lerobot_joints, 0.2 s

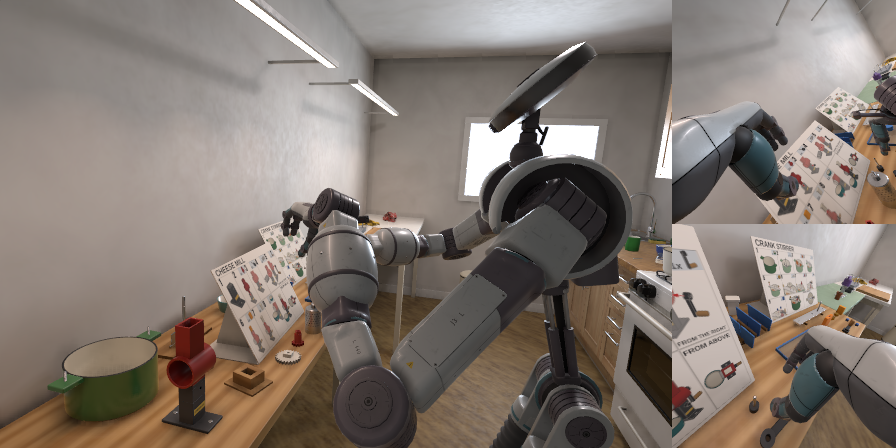R joints 44 57 -46 116 20 -91 115, 655 -364 940, 29 15 -94, 44 -90 -1, 31, tips 22 22 153, 22 93 155, 9 54 93. L joints 51 35 -33 131 39 -63 23, 625 3 1213, 44 -36 -83, -63 53 -56, 59, tips 21 -18 153, 30 -98 155, 6 -98 154. Torso joints 544. Base. Camera 217 1044 1453, 27 -95 -17, -96 -28 4
{"right_j1.pos": 43.9, "right_j2.pos": 57.0, "right_j3.pos": -45.8, "right_j4.pos": 116.2, "right_j5.pos": 20.5, "right_j6.pos": -90.7, "right_j7.pos": 114.8, "right_grip.pos": 26, "right_thumb_x.pos": 21.6, "right_thumb_y.pos": 22.4, "right_thumb_z.pos": 153.0, "right_index_x.pos": 21.7, "right_index_y.pos": 92.9, "right_index_z.pos": 154.5, "right_middle_x.pos": 8.8, "right_middle_y.pos": 54.3, "right_middle_z.pos": 92.9, "left_j1.pos": 51.3, "left_j2.pos": 34.8, "left_j3.pos": -32.8, "left_j4.pos": 131.1, "left_j5.pos": 38.7, "left_j6.pos": -63.4, "left_j7.pos": 23.0, "left_grip.pos": 50, "left_thumb_x.pos": 21.0, "left_thumb_y.pos": -18.2, "left_thumb_z.pos": 153.1, "left_index_x.pos": 30.1, "left_index_y.pos": -98.0, "left_index_z.pos": 154.8, "left_middle_x.pos": 5.8, "left_middle_y.pos": -97.8, "left_middle_z.pos": 154.4, "t1.pos": 544.0, "forward.pos": 0.0, "left.pos": 0.0, "turn_left.pos": 0.0}

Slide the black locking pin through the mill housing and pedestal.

{"right_j1.pos": 43.6, "right_j2.pos": 54.2, "right_j3.pos": -46.5, "right_j4.pos": 114.7, "right_j5.pos": 18.0, "right_j6.pos": -95.4, "right_j7.pos": 118.5, "right_grip.pos": 26, "right_thumb_x.pos": 21.7, "right_thumb_y.pos": 22.6, "right_thumb_z.pos": 153.0, "right_index_x.pos": 21.6, "right_index_y.pos": 93.1, "right_index_z.pos": 154.6, "right_middle_x.pos": 8.8, "right_middle_y.pos": 54.3, "right_middle_z.pos": 93.6, "left_j1.pos": 51.1, "left_j2.pos": 34.9, "left_j3.pos": -32.8, "left_j4.pos": 131.1, "left_j5.pos": 38.6, "left_j6.pos": -63.3, "left_j7.pos": 23.0, "left_grip.pos": 50, "left_thumb_x.pos": 21.2, "left_thumb_y.pos": -17.4, "left_thumb_z.pos": 152.6, "left_index_x.pos": 30.1, "left_index_y.pos": -98.1, "left_index_z.pos": 154.8, "left_middle_x.pos": 5.8, "left_middle_y.pos": -97.5, "left_middle_z.pos": 154.3, "t1.pos": 544.5, "forward.pos": 0.0, "left.pos": 0.1, "turn_left.pos": 0.0}
